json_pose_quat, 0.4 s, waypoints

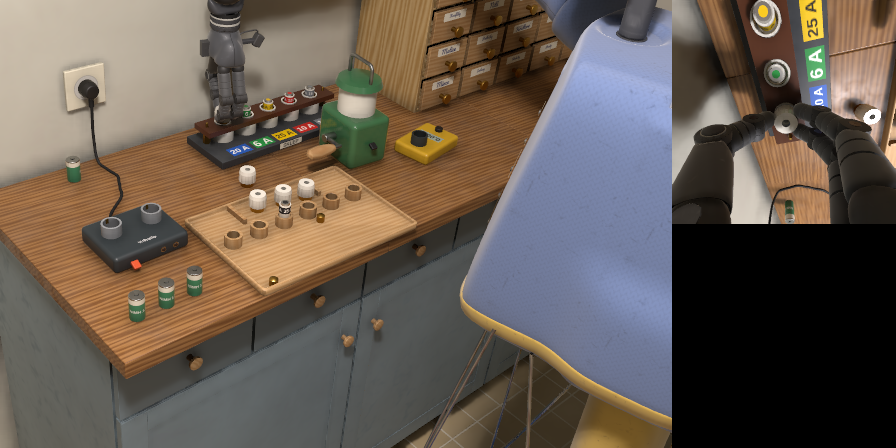R 830 -53 952, 0 0 -100, -87 49 0, 22, tips 0 -23 176, 15 21 178, -15 23 178. Camera -201 1221 1817, 41 -71 -57, -83 -55 9
{"arm": {"position": [0.830, -0.053, 0.952], "rotation": [0.002, -0.503, 0.864, 0.002], "gripper": 0.022, "thumb": [0.000, -0.023, 0.176], "index": [0.015, 0.021, 0.178], "middle": [-0.015, 0.023, 0.178]}}

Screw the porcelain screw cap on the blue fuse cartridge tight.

{"arm": {"position": [0.829, -0.052, 0.952], "rotation": [0.002, -0.112, 0.994, 0.001], "gripper": 0.007, "thumb": [0.000, -0.006, 0.170], "index": [0.015, 0.009, 0.173], "middle": [-0.015, 0.009, 0.174]}}
